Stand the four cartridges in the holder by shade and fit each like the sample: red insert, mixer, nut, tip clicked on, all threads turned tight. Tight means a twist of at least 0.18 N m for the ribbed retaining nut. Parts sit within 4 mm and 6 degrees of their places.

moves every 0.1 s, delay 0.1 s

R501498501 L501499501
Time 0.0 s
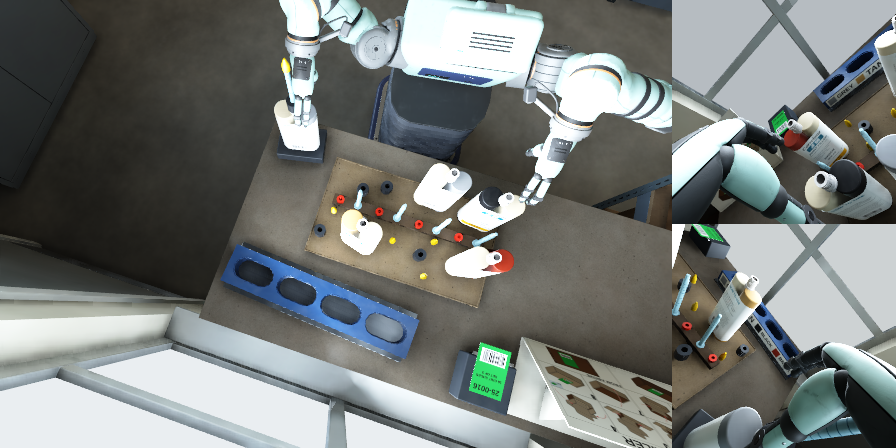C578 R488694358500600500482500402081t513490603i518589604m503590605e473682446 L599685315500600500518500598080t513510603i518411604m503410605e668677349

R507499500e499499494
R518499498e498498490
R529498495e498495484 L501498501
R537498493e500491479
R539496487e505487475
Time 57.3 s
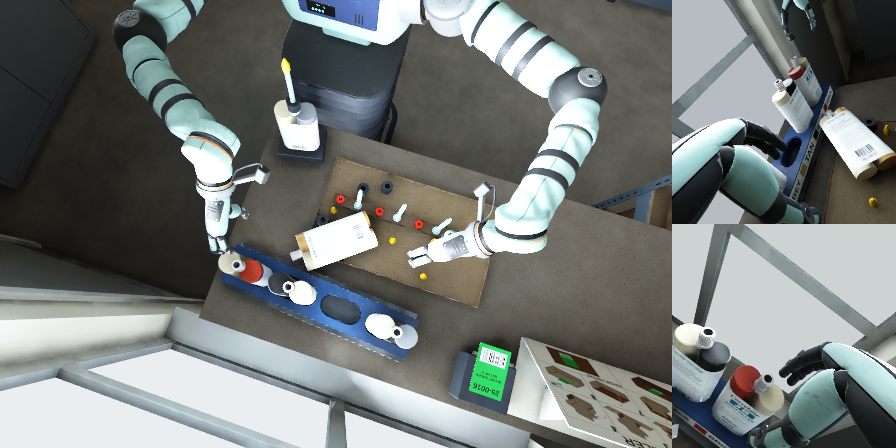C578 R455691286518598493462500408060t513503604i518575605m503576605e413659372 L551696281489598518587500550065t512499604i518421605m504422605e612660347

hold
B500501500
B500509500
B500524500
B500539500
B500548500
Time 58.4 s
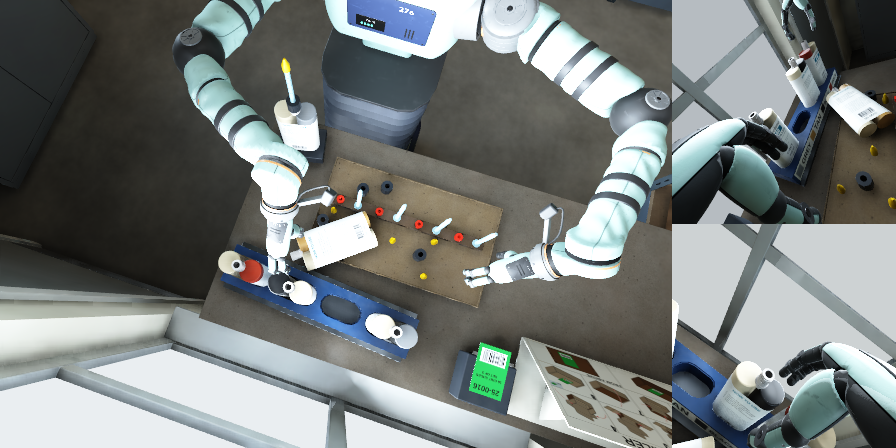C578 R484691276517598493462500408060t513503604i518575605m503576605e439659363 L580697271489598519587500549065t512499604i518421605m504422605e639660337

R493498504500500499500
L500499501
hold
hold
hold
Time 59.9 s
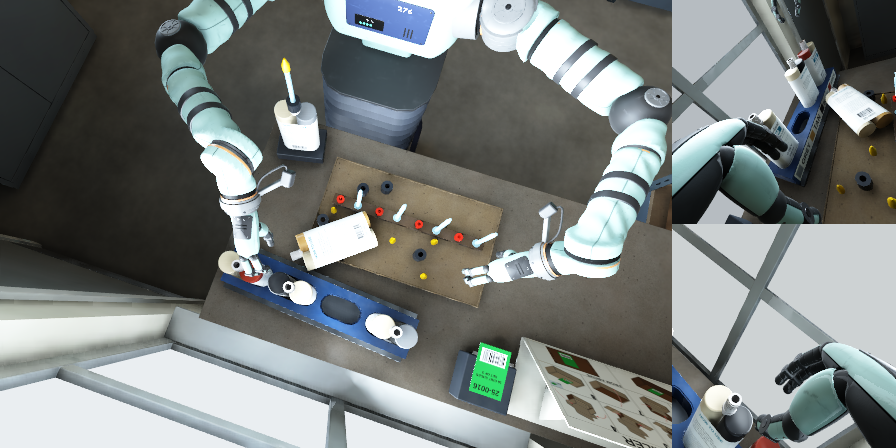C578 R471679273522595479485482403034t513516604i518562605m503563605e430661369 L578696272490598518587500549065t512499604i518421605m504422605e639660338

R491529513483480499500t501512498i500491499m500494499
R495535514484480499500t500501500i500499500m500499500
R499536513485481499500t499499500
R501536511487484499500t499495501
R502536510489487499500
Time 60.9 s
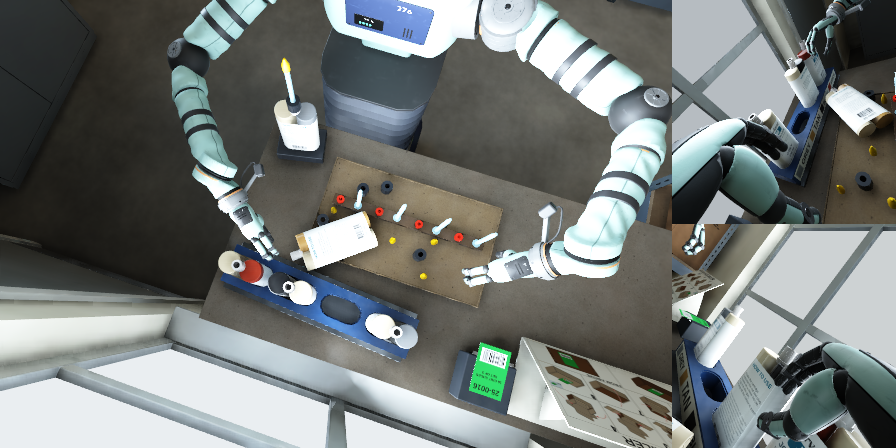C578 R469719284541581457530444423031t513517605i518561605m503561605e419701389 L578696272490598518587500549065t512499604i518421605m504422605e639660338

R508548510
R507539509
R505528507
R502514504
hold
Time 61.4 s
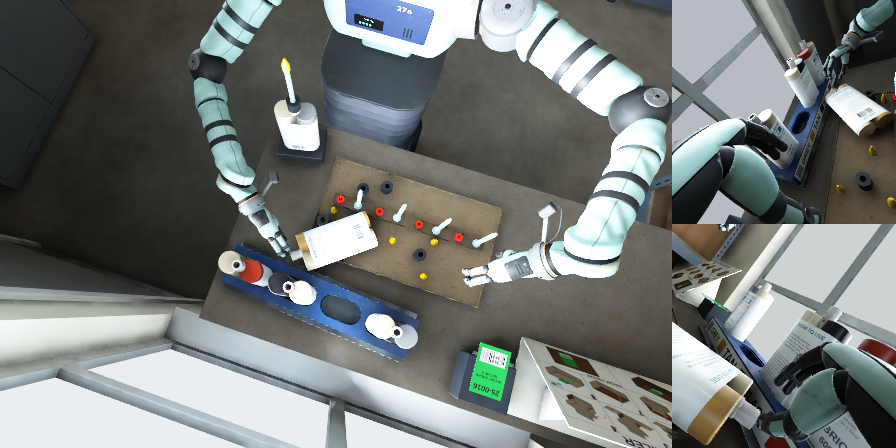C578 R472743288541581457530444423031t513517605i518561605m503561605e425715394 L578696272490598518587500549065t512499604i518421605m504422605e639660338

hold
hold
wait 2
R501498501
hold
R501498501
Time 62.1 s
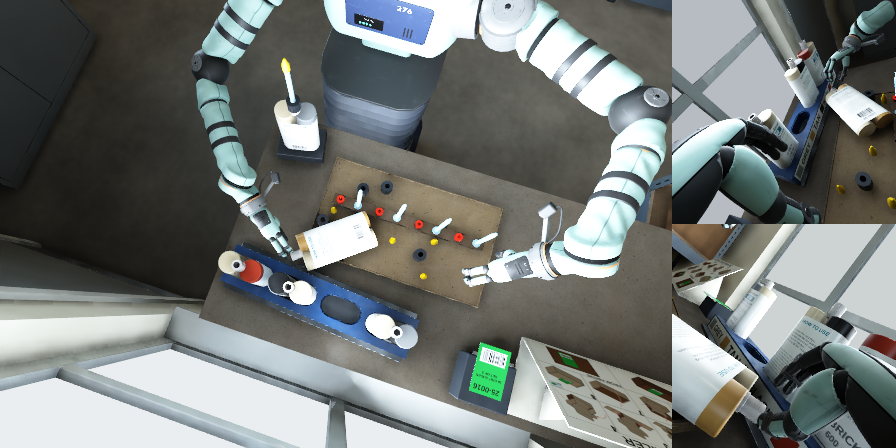C578 R473744288541581457530444423031t513517605i518561605m503561605e426715394 L578696272490598518587500549065t512499604i518421605m504422605e639660338

hold
hold
R503503499500499500500
R506509496
R507511495
R506510495
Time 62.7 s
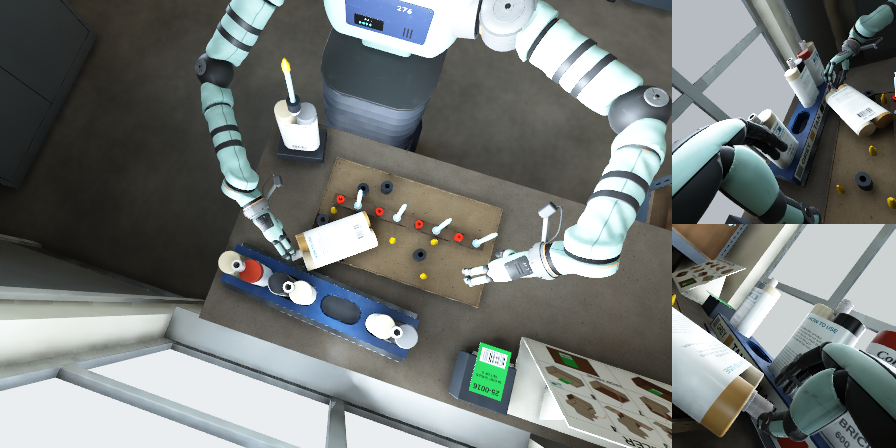C578 R475748286541581458531444423031t513517605i518561605m503561605e430718392 L578696272490598518587500549065t512499604i518421605m504422605e639660337

R505509495
R505508496499500500500
R505506498
R503504499
hold
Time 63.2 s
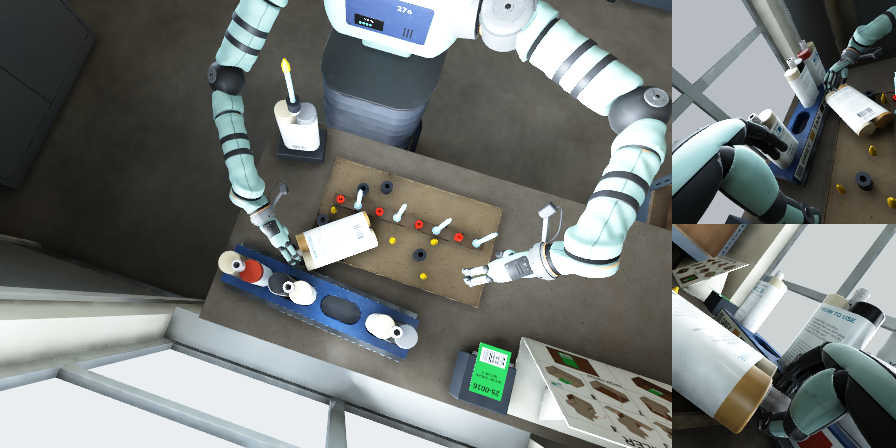C578 R477753284541581458531444423031t513517605i518561605m503561605e434721390 L578696272490598518587500549065t512499604i518421605m504422605e639660338

R500499501
hold
R500498501
Rt500504500i500498500m500497500
Rt500506500i500496500m500495500
Rt500506500i500496500m500495500
Rt500505500i500495500m500495500
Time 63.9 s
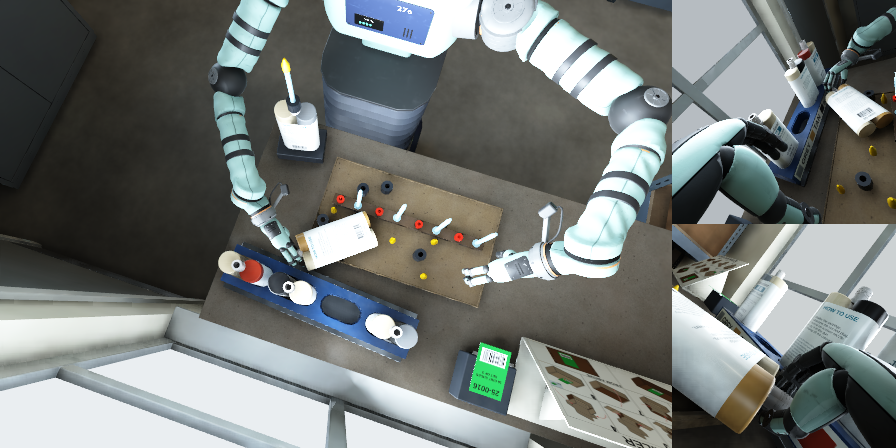C578 R478753284541581457531444423023t513522605i518558605m503557605e435721390 L578696272490598518587500549065t512499604i518421605m504422605e639660338

Rt500504500i500496500m500495500
Rt500504500i500495500m500495500
Rt500501500i500499500m500499500
Rt501508498i500496499m500498499
Rt501515495i499492497m500496498
Rt502520493i499488496m500494497
Rt501518493
Rt501518493i500488496m500492497
hold
Rt502518494m501492497
hold
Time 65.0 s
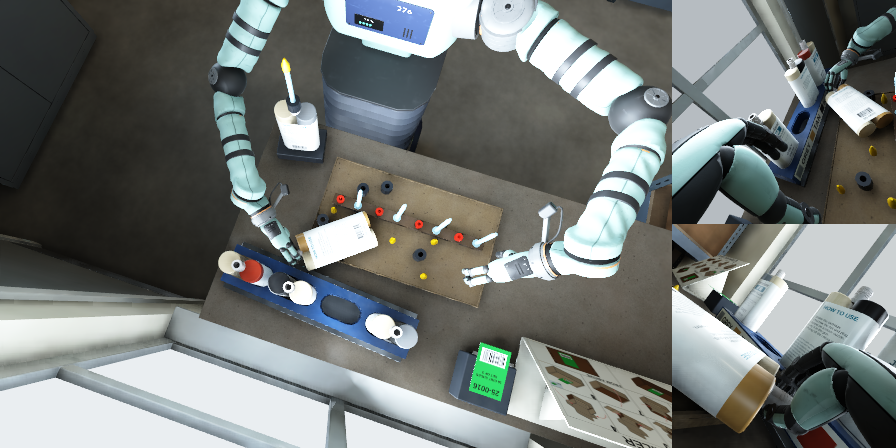C578 R478753284541581458531444423015t513526604i518554605m504553605e435721390 L578696272490598518587500549065t512499604i518421605m504422605e639660337

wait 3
R501494502500499501500
R501489502499498502500
R502484502498498504500
R503480503498497505500e489485495
R504477504499496505500
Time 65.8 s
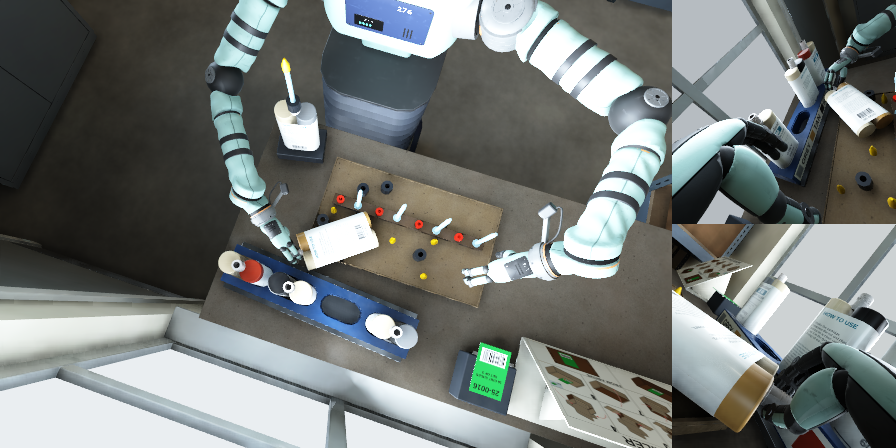C578 R478749284539582458535444425015t513526604i518554605m504553605e431717389 L578696272490598518587500549065t512499604i518421605m504422605e639660338

R504477503499496505500
R502478502498496505500
R500478502498497505500
R500481502499497504500
R499484502500497503500
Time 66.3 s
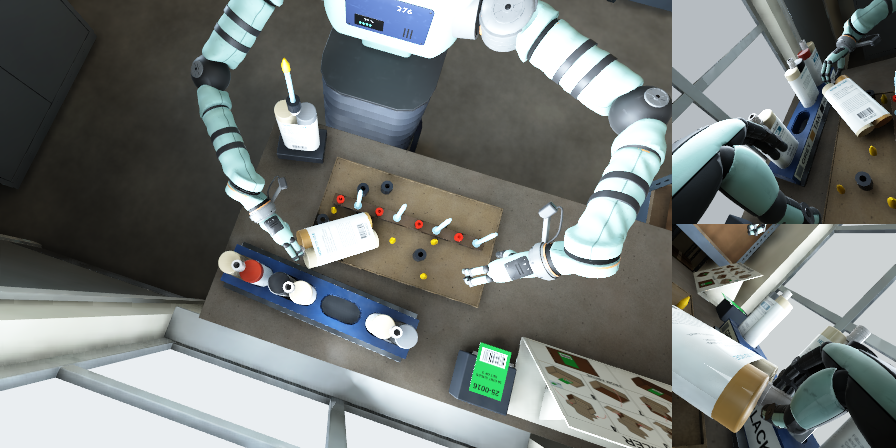C578 R479739284533584458545447429015t514525604i518554605m504553605e427709386 L578696272490598518587500549065t512499604i518421605m504422605e639660338

R499490502
hold
R500497502499500500500
hold
hold
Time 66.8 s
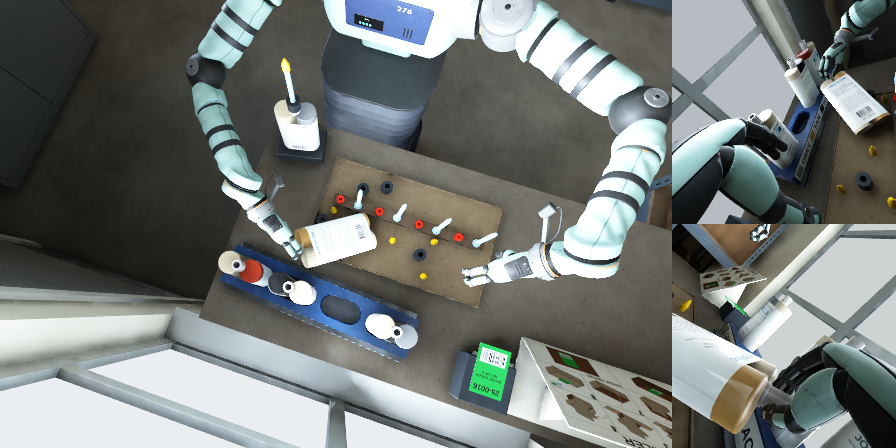C578 R479736284532585458548447430015t513525604i518553605m504552605e426708386 L578696272490598518587500549065t512499604i518421605m504422605e639660338

R500493502500500502500
R499487501499499504500t500519493m500494498
R497482500499497506500
R497478501499496507500
R497476501499496507500
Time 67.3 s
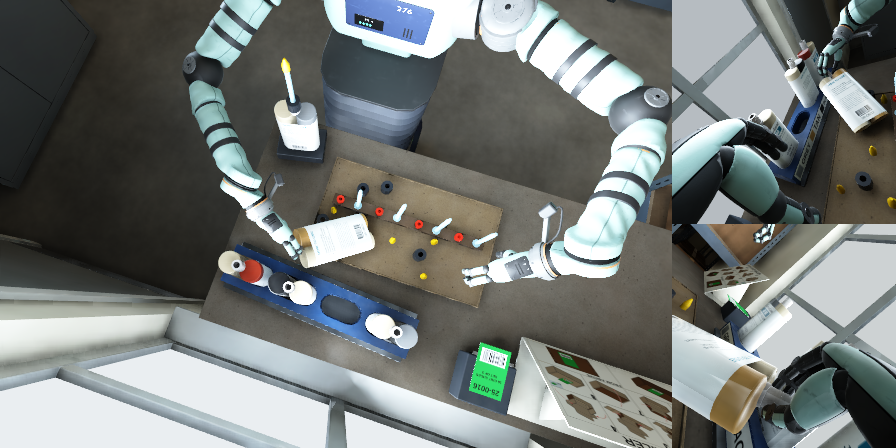C578 R478731284527587458554450432015t513525604i518553605m504553605e424703384 L578696272490598518587500549065t512499604i518421605m504422605e639660338

R498476501500496508500
R501477501500496508500
R503478502500496508500
R506479504500497508500
R510480505500497509500
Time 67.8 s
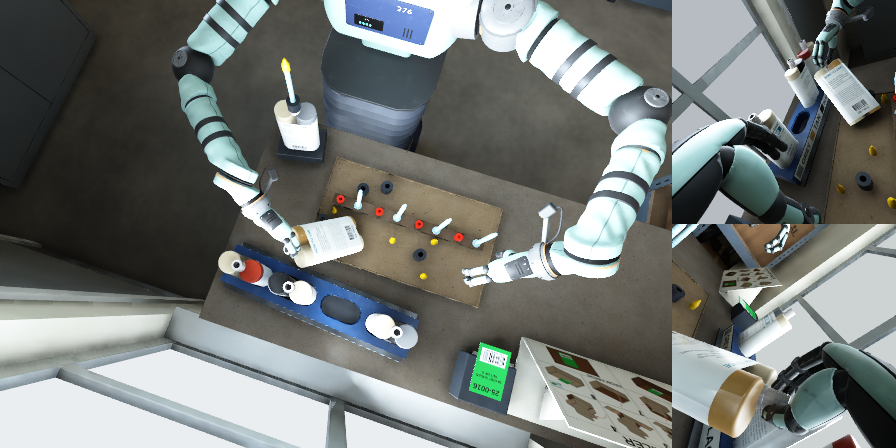C578 R479720284517590459565459436014t512526604i518552605m504553605e423694381 L578696272490598518587500549065t512499604i518421605m504422605e639660338

R514482506501497509500
R517483508501497508500
R518486508501498507500
R517488507501498506500
R514491507501498505500t503519493i499492497m500493497
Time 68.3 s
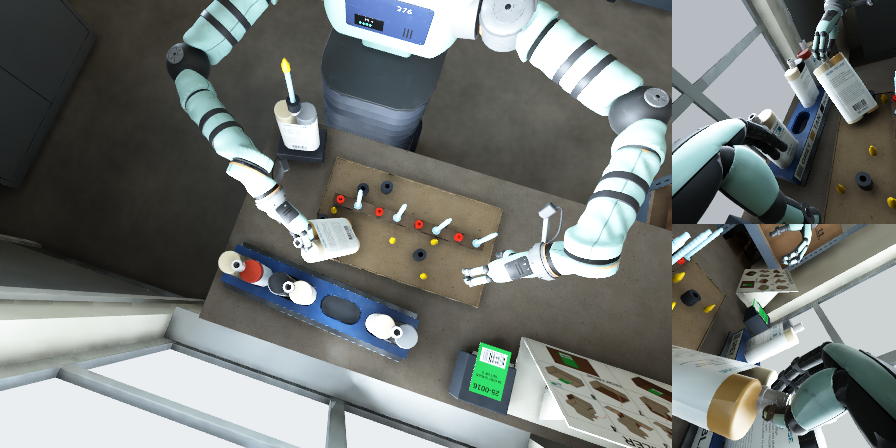C578 R486713286506592461573469439014t512526604i518551604m504553605e424687377 L578696272490598518587500549065t512499604i518421605m504422605e639660338

R511493506500499504500
R506495504
hold
hold
hold
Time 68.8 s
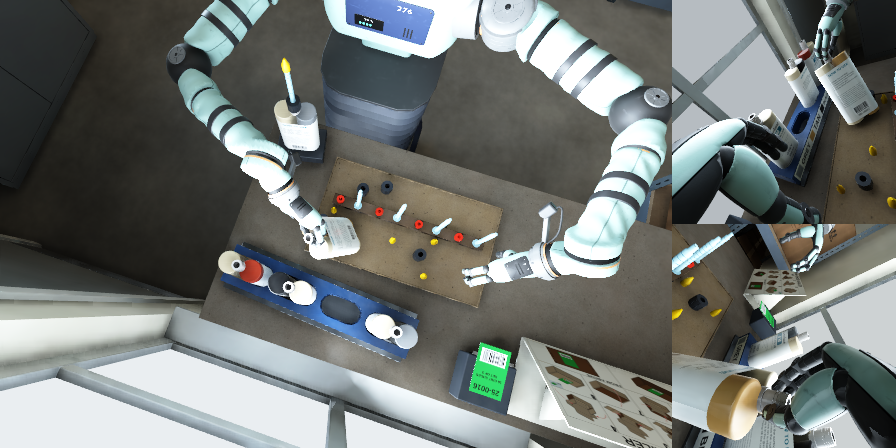C578 R491711288501592461576474440013t512526604i517551604m503553605e426685374 L578696272490598518587500549065t512499604i518421605m504422605e639660338

hold
hold
R500498502
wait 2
R504497504501499502500
R510495506501499504500
R516494508500499505500
R520493509500499506500
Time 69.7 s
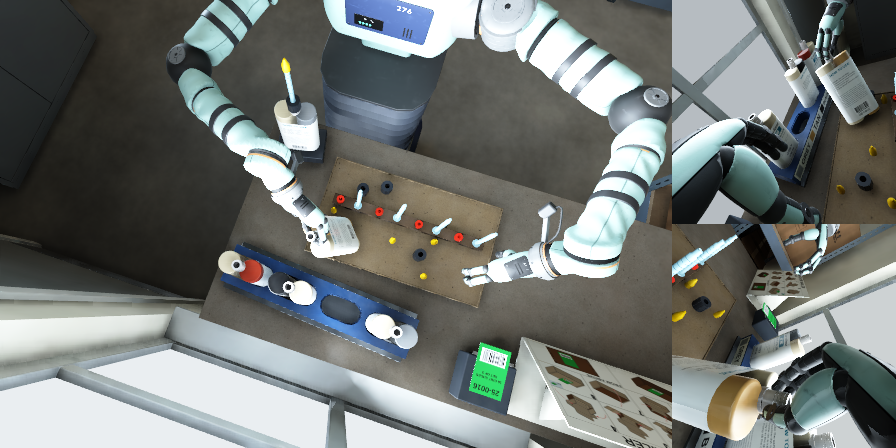C578 R493710289499592462577477441013t512526604i517551604m503553605e427683373 L578696272490598518587500549065t512499604i518421605m504422605e639660338

R522494510501499507500
R523495511501499508500
R522496510501499507500
R520497510501499506500
R518498509501499506500
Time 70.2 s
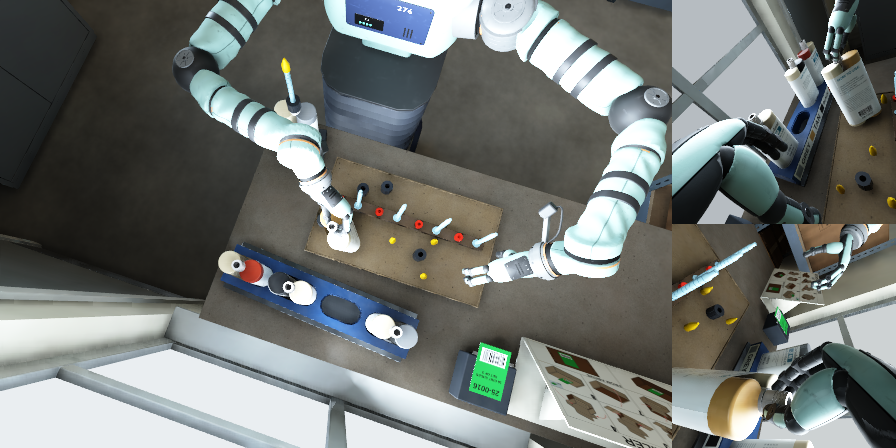C578 R504708294487592462581488442013t512527604i517551604m503553605e433679368 L578696272490598518587500549065t512499604i518421605m504422605e639660338

R515499508500499506500
R513499507500500504500
R511499506501500503500
R508499505501500503500
R505499503
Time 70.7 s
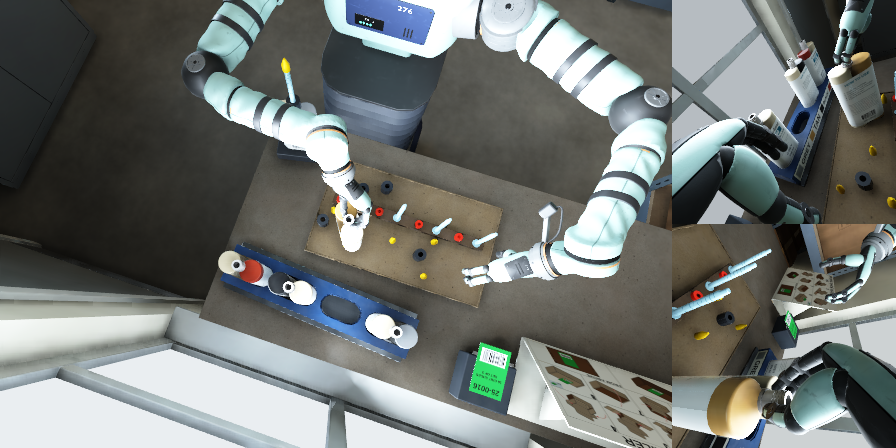C578 R513708298478590463582497443013t513527604i517551604m503553605e440675363 L578696272490598518587500549065t512499604i518421605m504422605e639660337

R502499502
hold
hold
R499500501t500514496i500494498m501495498
Rt500505499i500498500m500498500
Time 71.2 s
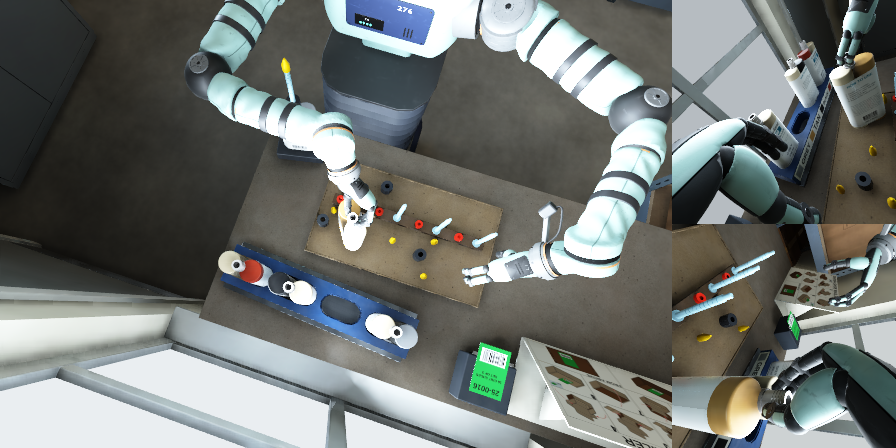C578 R514708299477590463582498443013t514527604i517552604m503553605e440675362 L578696272490598518587500549065t512499604i518421605m504422605e639660337

Rt500499500i500501500m500501500
Rt500499500i500501500m500501500
Rt500499500i500502500m500502500
Rt500499500i500503500m500503500
Rt500495500i500507500m500506500
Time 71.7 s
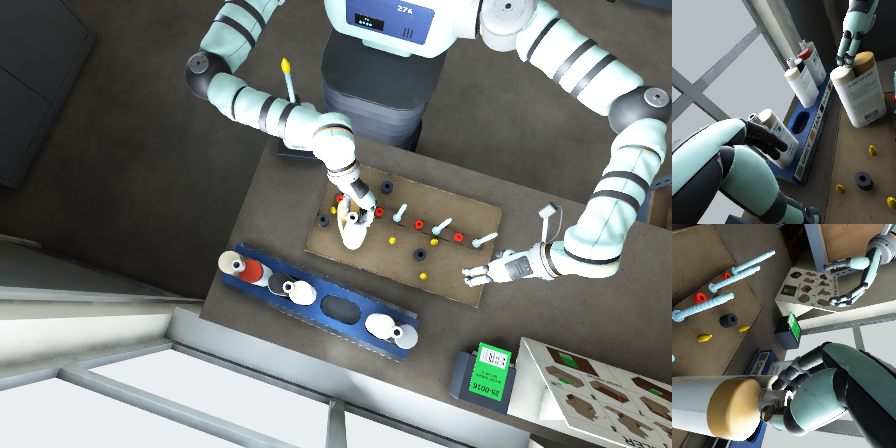C578 R514709299477590464582498443018t513523605i518554605m503555605e440675363 L578696272490598518587500549065t512499604i518421605m504422605e639660337

Rt500488499i500512500m500510500
Rt499488499i500509500
R500497501t499491499
R500489501t500497500
R498481500t500502500 L498498502500501500500
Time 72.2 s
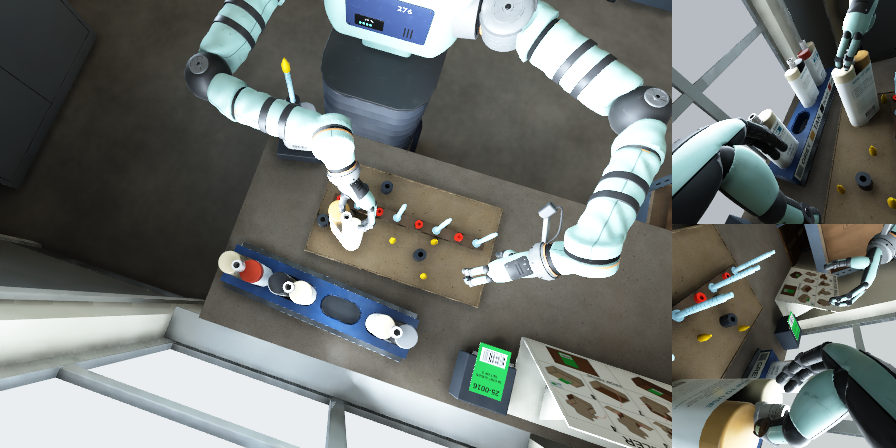C578 R514708298477590464582498443042t513510604i518565605m503565605e440675363 L578696272490598518587500549065t512499604i518421605m504422605e639660338

R495476500501501499500t500503501 L488498505
R492473499502504497500 L476497508501501500500
R484476500504508493500t500502500 L464497511503503501500
R476479501507511490500t500501500 L455498514503504502500
R470483501509515487500 L450498516504505502500
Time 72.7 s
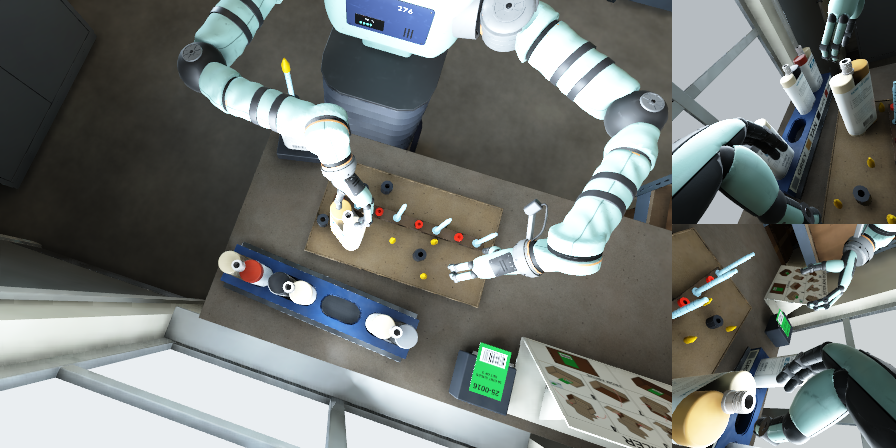C578 R509696298481594470577495436040t513513604i518565605m503565605e436667365 L566696275489597522589499546065t512499604i518421605m504422605e634661333

R468485501510517486500 L448498516505507502500
R468488502511518485500 L447499516505507502500
R469490502511518485500 L448500517505507502500e467504483
R468490503511518485500 L449502518505507503500e464504483
R467491503511518485500 L449503518505507503500
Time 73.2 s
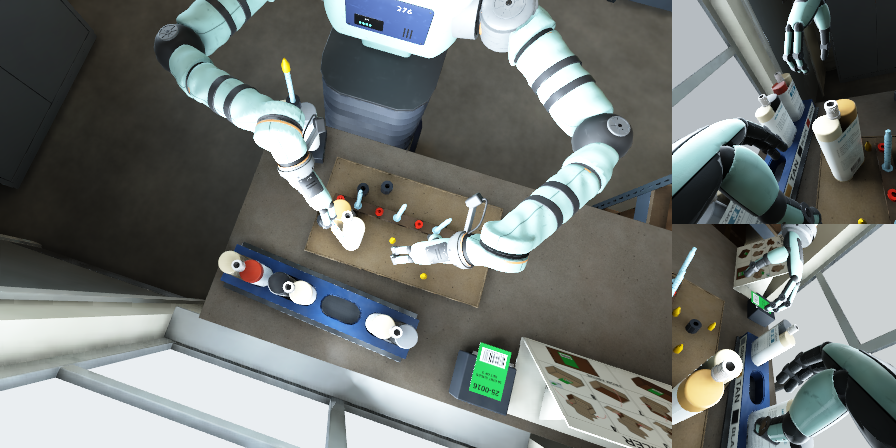C578 R492690298502600493550493414040t513513605i518565605m503565605e426664372 L538696284490594532594499534065t512499604i518421605m504422605e617664323

R467492503509516486500 L452505518504506502500
R469493503508514488500 L457508517503504502500
R474495503506510491500 L470511515502503502500
R481495503504507495500 L484513512
R490496502 L495508507
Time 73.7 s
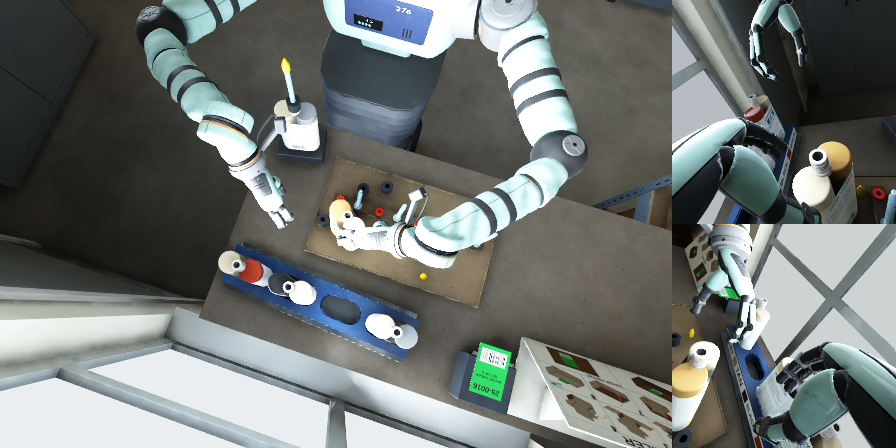C578 R477687300524597505525499403040t513513605i518565605m503565605e419663379 L515702292490592539597500525065t512499604i518421605m504422605e604669319

R498498501501501500500
L501499501500500500500
hold
hold
hold
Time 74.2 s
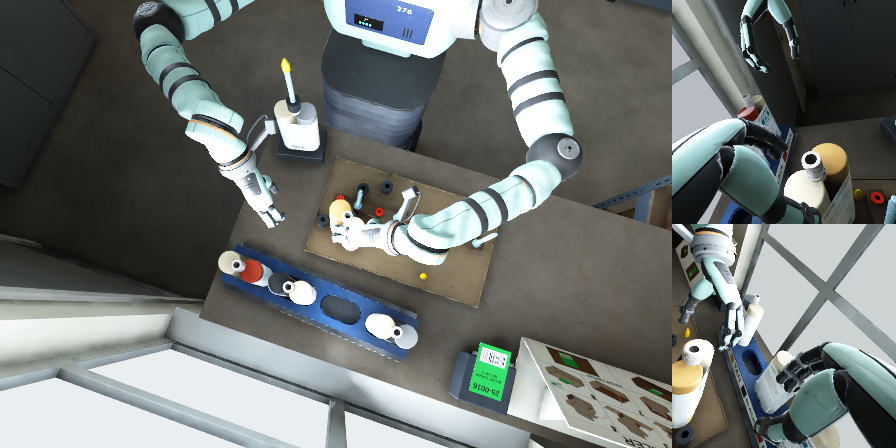C578 R475686300525597506523500403040t513513605i518565605m503565605e419663380 L515703293490591539597500525065t512499604i518421605m504422605e604669319

R501498502 L501498501
L501498500
hold
hold
hold
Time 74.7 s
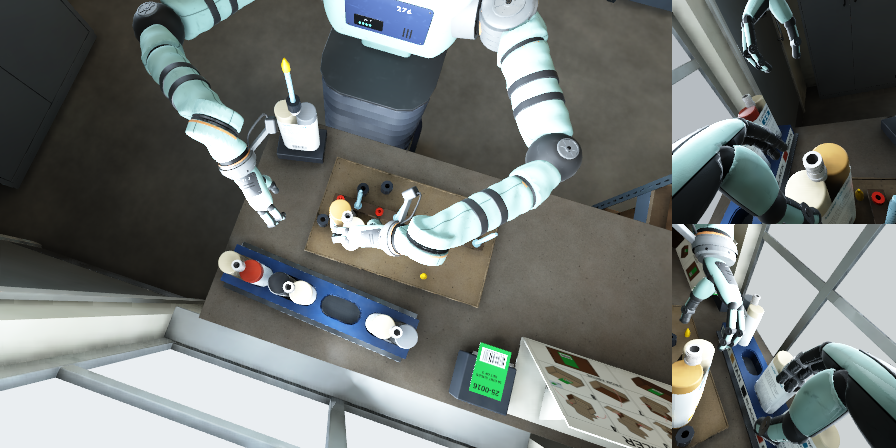C578 R475686300525597506523500403040t513513605i518565605m503565605e419663380 L515703292490591539597500525065t512499604i518421605m504422605e604669319

L501498502500493500500
L501497502500485500500
L502496501500480500500
L501497502500478500500e515485505
L500499503500482501500
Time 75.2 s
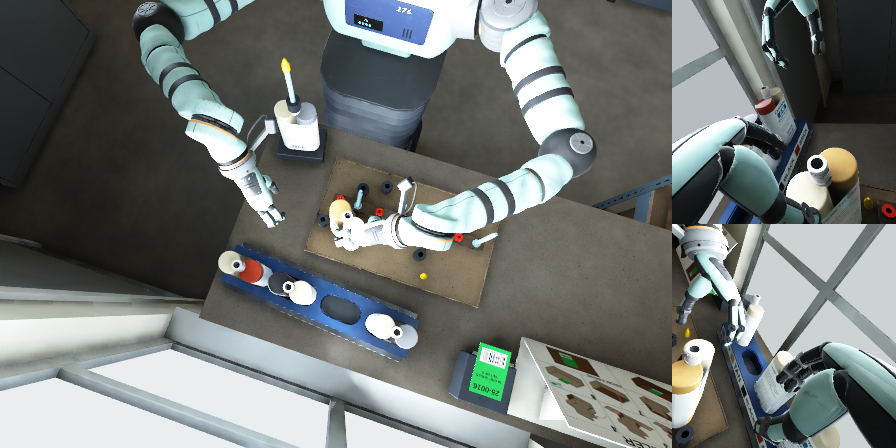C578 R475686300525597506523500403040t513513605i518565605m503565605e419663380 L515703292481591536588500547065t512499604i518421605m504422605e608666320

L499500503500488501500
L499500502500494500500
hold
hold
hold
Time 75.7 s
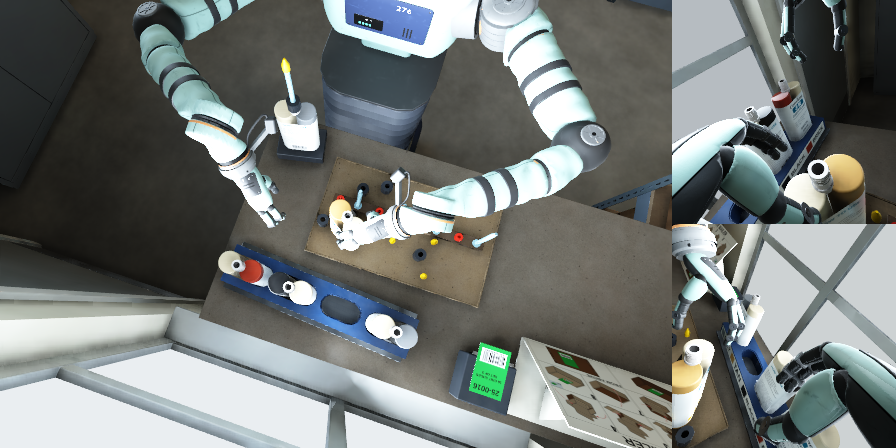C578 R475686300525597506523500403040t513513605i518565605m503565605e419663380 L514703293475591532580500561065t512499604i518421605m504422605e612662322

L499508506
L497518509
L496521510
L495521509
L495518508
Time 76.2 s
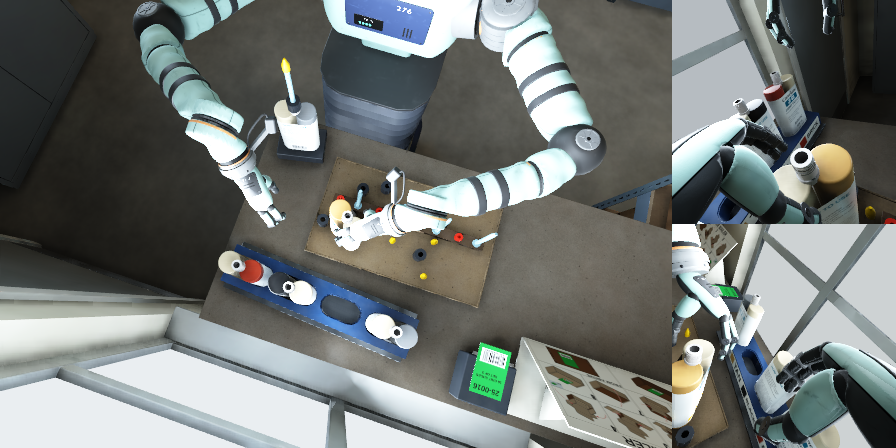C578 R475686300525597506523500403040t513513605i518565605m503565605e419663380 L513711296475591532580500561065t512499604i518421605m504422605e612665321

L496516508
L497513507
L498509505
L499504503
hold
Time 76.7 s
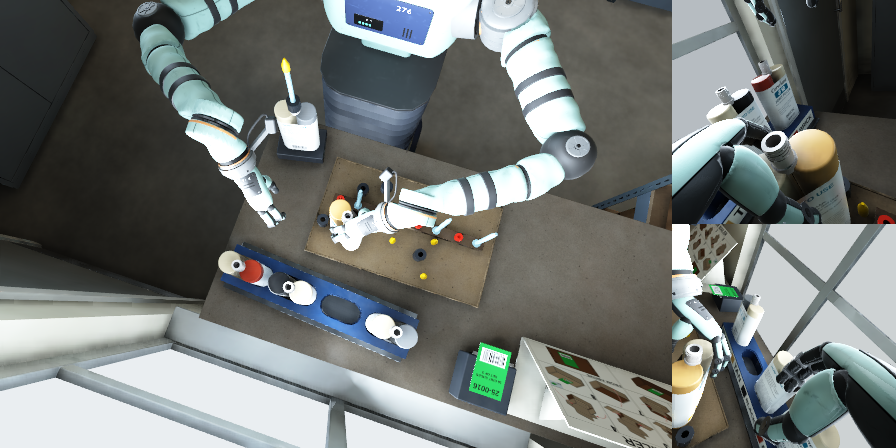C578 R475686300525597506523500403040t513513605i518565605m503565605e419663380 L511719299475591532580500560065t512499604i518421605m504422605e610669321

hold
L500497501t500496500i500504500m500503500
Lt500494500i500506500m500505500
Lt500494500i500506500m500505500
Lt500494500i500506500m500505500
Lt500495500i500506500m500505500
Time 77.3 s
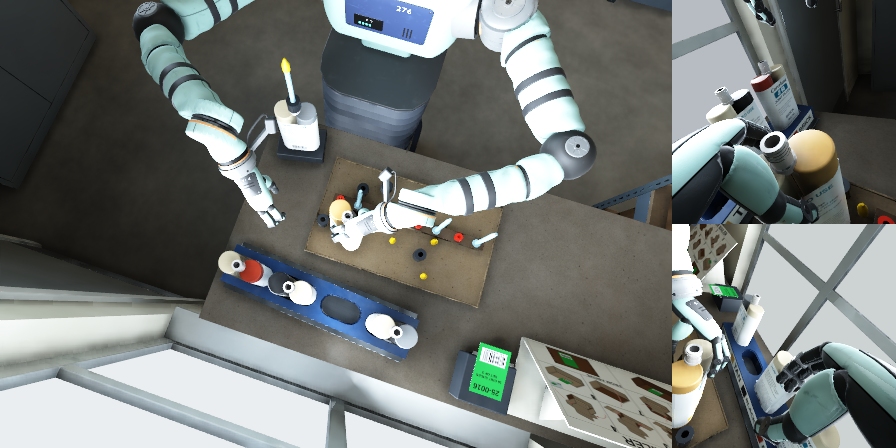C578 R475686300525597506523500403040t513513605i518565605m503565605e419663380 L511719299475591532580500560055t513495604i518427605m504426605e610669321

Lt500495500i500505500m500505500
Lt500495500i500501500m500505500
Lt500493500i500505500m500502500
Lt502476496i500516498m500507499
Lt503462488i499526494m500513497
Lt504459485i499529492m500515496
L500497501t504458484i499530492m500517496
L500492501
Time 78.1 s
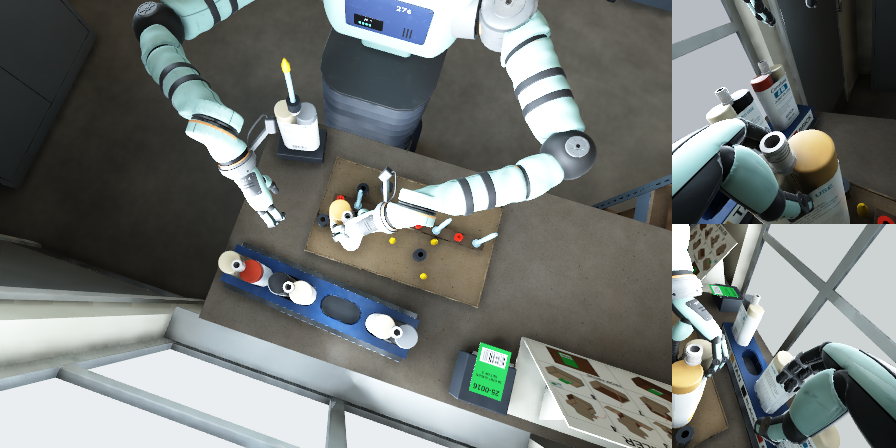C578 R475686300525597506523500403040t513513605i518565605m503565605e419663380 L511719299475591532580500560044t512488604i518431605m503431605e610669321

L500486501
L500481500
L500480498500499500500
L500476489500496500500
L499475477499493500500
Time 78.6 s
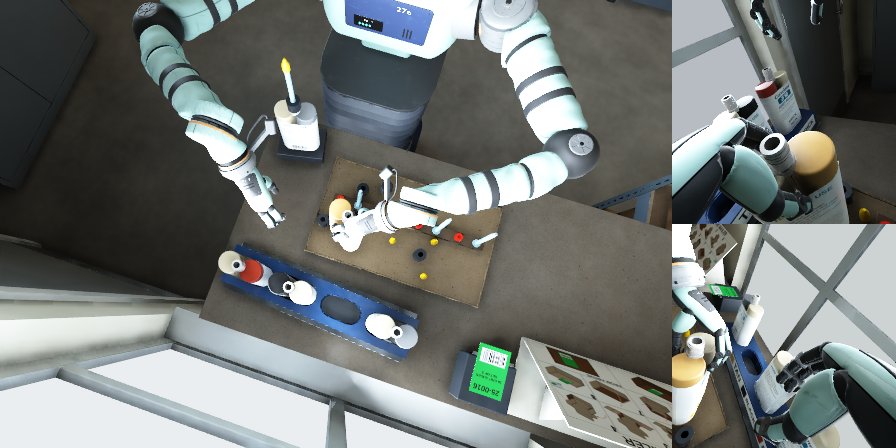C578 R475686300525597506523500403040t513513605i518565605m503565605e419663380 L510712297475591532579500562044t511488605i517432605m503431605e610665321

L498477466499489500500
L497479458500486500500e483491497
L497481454500484500500e480492497
L497484453499482500500t507458484e477494497
L497486452499482501500e473496497
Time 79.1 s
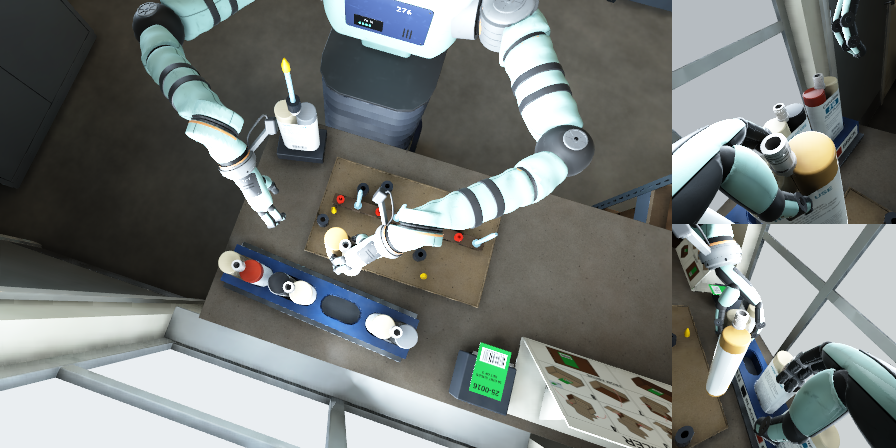C578 R475687300525597506523500403040t513513605i518565605m503565605e419663380 L509702275468591526562499579044t511488605i517432605m503431605e601661319

L498489453499483500500
L498495456498485500500
L498500462498489500500
L499505475499493500500
L500508489499496500500
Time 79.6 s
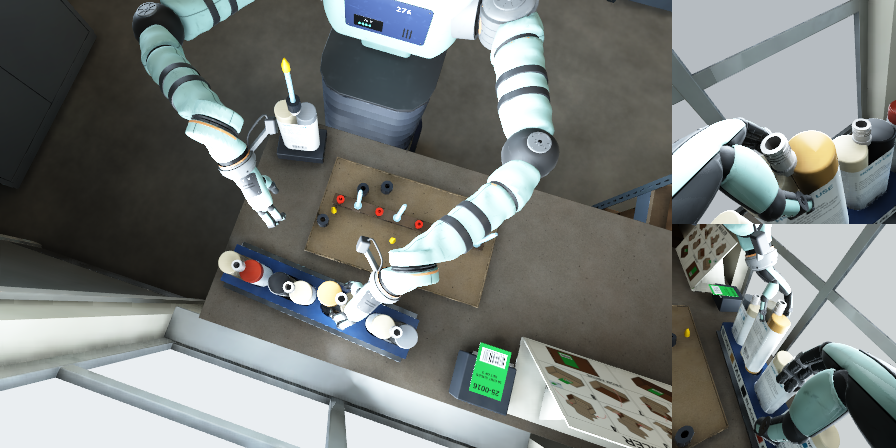C578 R475686300525597506523500403040t513513605i518565605m503565605e419663380 L507701251463591517540499592044t512488605i517432605m503431605e585663318

L501505497
L502499501499499500500
R501498502
hold
hold
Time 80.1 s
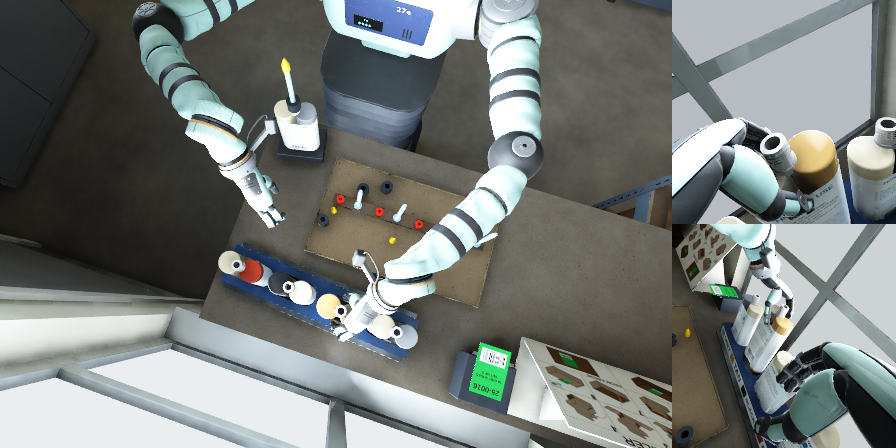C578 R475686300525597506523500403040t513513605i518565605m503565605e419663380 L507704248462591515537500593044t512488605i517432605m503431605e584664318

hold
L501496503
L501496504
hold
hold
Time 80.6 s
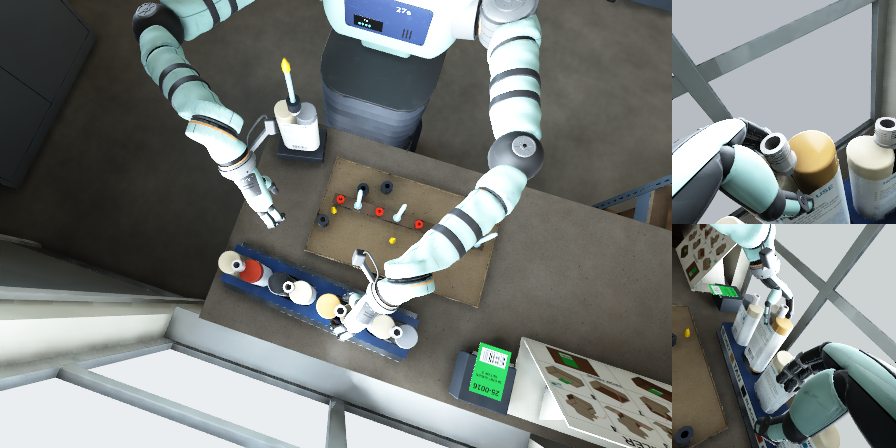C578 R475686300525597506523500403040t513513605i518565605m503565605e419663380 L507704249463591515537500593044t512488605i517432605m503431605e584664318

hold
L503497503
L504498504501500500500
L503500503
L502501502
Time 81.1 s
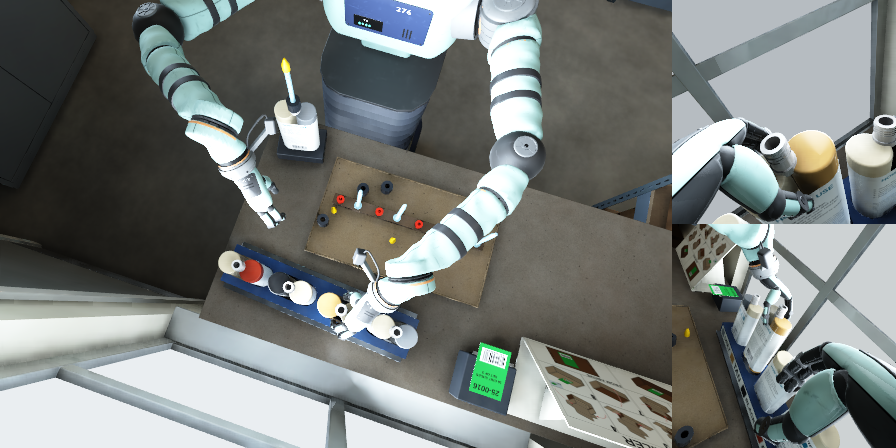C578 R475687300525597506523500403040t513513605i518565605m503565605e419663380 L508705249463591516537499593044t512488605i517432605m503431605e585664318

L501503502
L501504503
L501504503
L501503502
L501501502
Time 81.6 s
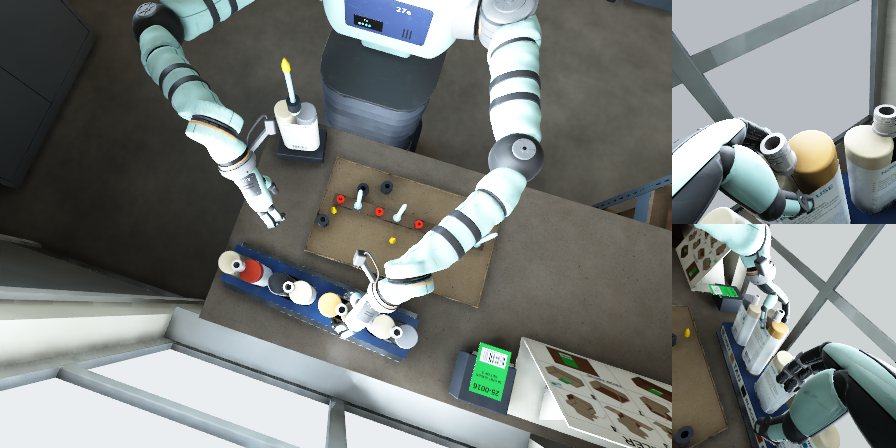C578 R475687300525597506523500403040t513513605i518565605m503565605e419663380 L508709249463591516537499593044t513488605i517432605m503431605e585666318

hold
hold
hold
hold
L502495503
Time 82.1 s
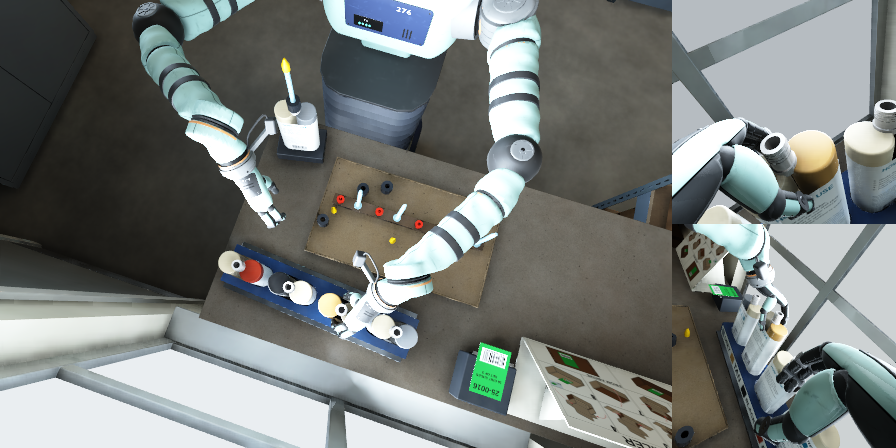C578 R475686300525597506523500403040t513513605i518565605m503565605e419663380 L508710249463591516537499593044t513488605i517432605m503431605e585667318

Lt504458483
L502495502
hold
hold
L501502503
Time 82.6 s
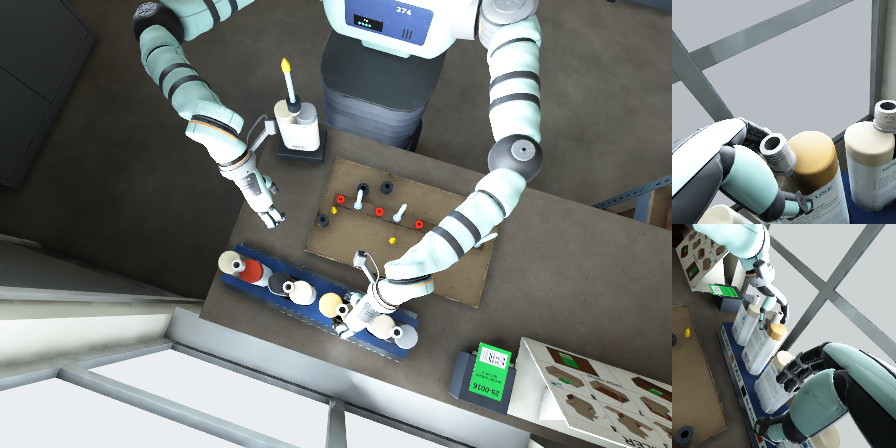C578 R475687300525597506523500403040t513513605i518565605m503565605e419663380 L508710249463591516537499593044t511488605i517432605m503431605e585667318

L501509503
L501511502
L501509502
L501507502
L501504503
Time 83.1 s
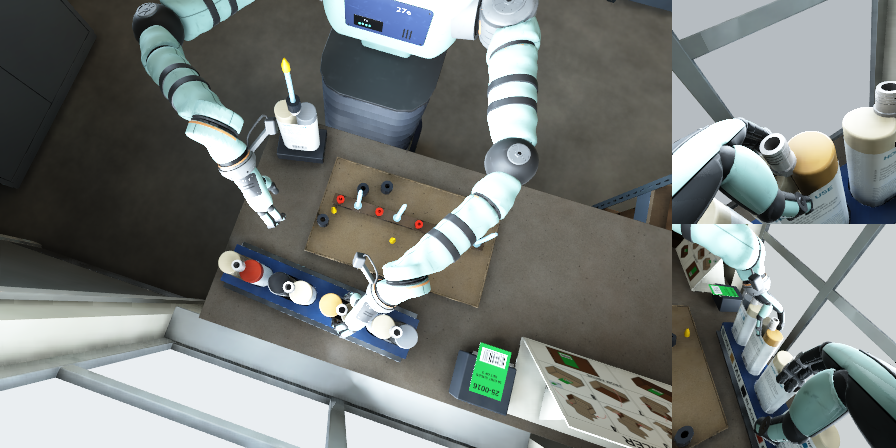C578 R475687300525597506523500403040t513513605i518565605m503565605e419663380 L508717249463591516537499593044t511488604i517432605m503431605e585671318

hold
L502497502
L502496502
hold
L501497503t505467490i500523495m501512497
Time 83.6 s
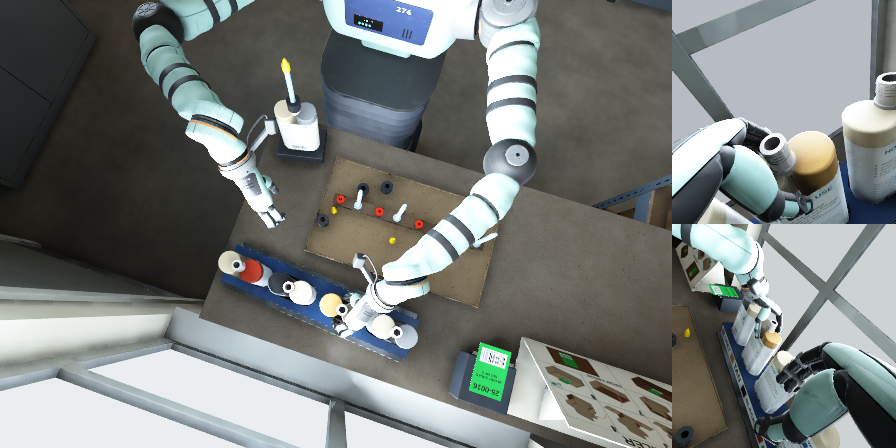C578 R475686300525597506523500403040t513513605i518565605m503565605e419663380 L508718249462591516537499593044t511488604i517432605m503431605e585671318

Lt501488498i500508499m500504499
L501497502499499500500t500501500i500499500m500499500
Lt500501500
Lt500501500i500498500m500498500
Lt500501500i500498500m500498500
L502496502t501505500i500495500m500495500
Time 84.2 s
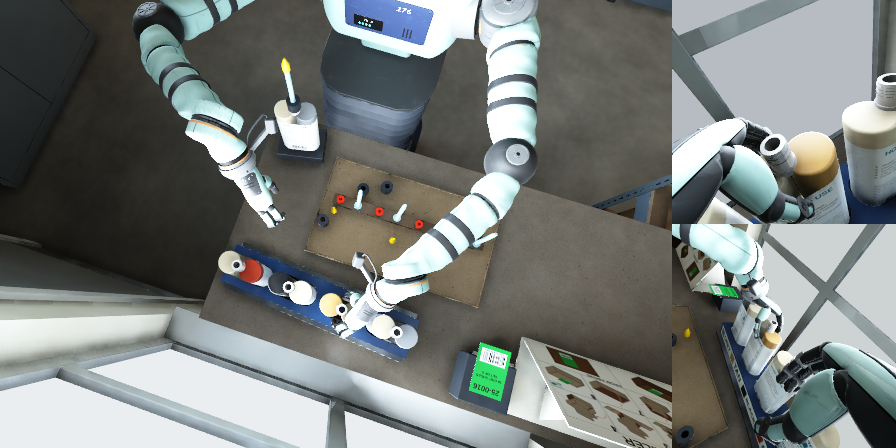C578 R475686300525597506523500403040t513513605i518565605m503565605e419663380 L508718249462591515536500593050t511491604i518429605m503429606e585671318

L506487500t501509500i500490500m500491500
L509476499t501506500i500493500m500493500e501488499
L508471499500501500500i500498500m500498500
L506473500t501500500i500503500m500502500
L503483501t501499500i500504500m500504500
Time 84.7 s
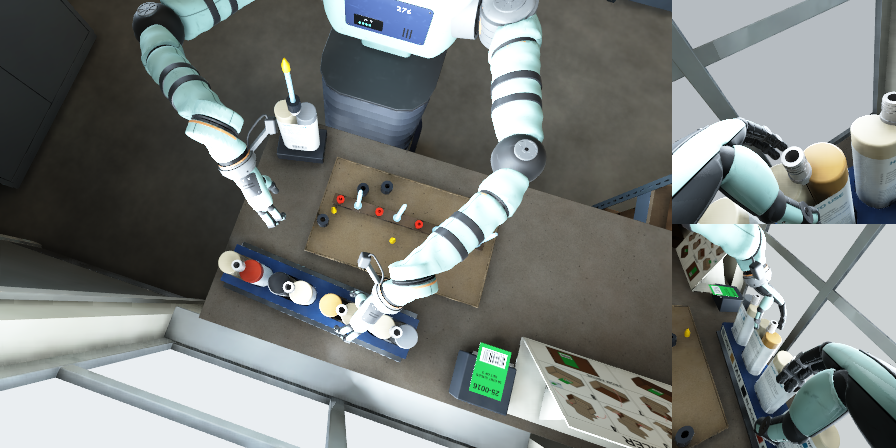C578 R475686300525597506523500403040t513513605i518565605m503565605e419663380 L511708248462591515537500593064t512498604i518421605m503421606e587665318

L501493502
Li500501500
hold
hold
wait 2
L501499501
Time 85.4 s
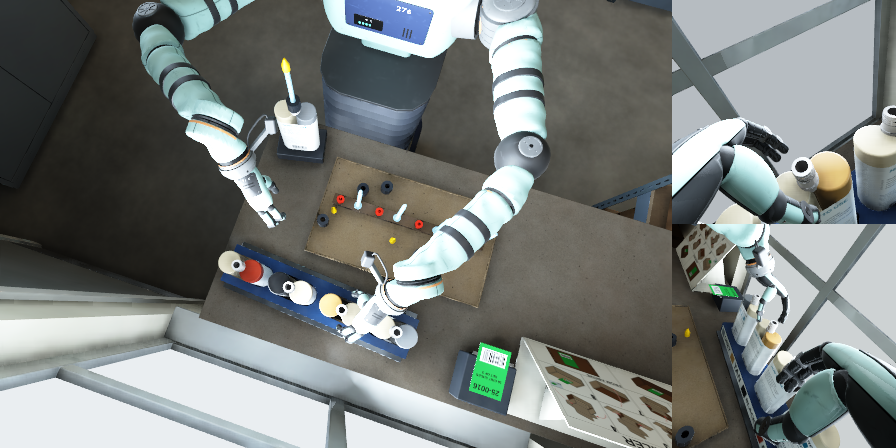C578 R475686300525597506523500403040t513513605i518565605m503565605e419663380 L511706248463591515537500593060t513498604i518424605m503424606e587665318

hold
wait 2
Ri500502501
Rt500495501i499508502m500493497
Rt500486501i497515501m501479483
Rt500480499i496519498m502473467
